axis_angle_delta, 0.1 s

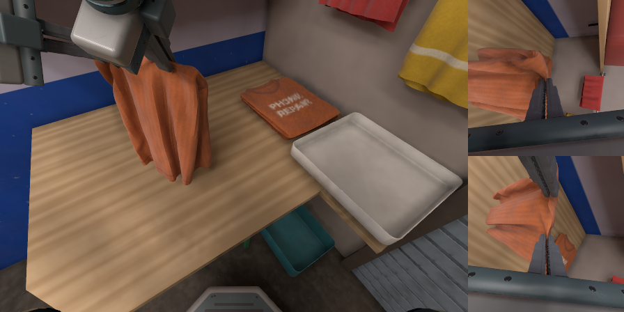R 482 121 1182, 66 5 -75, 72 -33 61, 4. L 519 219 1181, 71 -49 -50, 46 -21 86, 4. Base. Head 0 50. Camera 131 3 1348, 64 0 -77, 0 -100 0

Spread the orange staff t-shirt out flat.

right position: 2.9 -2.4 0.2; rotation: -0.43 -0.48 0.77 7.2; gripper: 0.0
left position: 1.8 -2.1 0.1; rotation: -0.28 -0.26 0.92 5.4; gripper: 0.0
base: 0.0 0.0 0.0
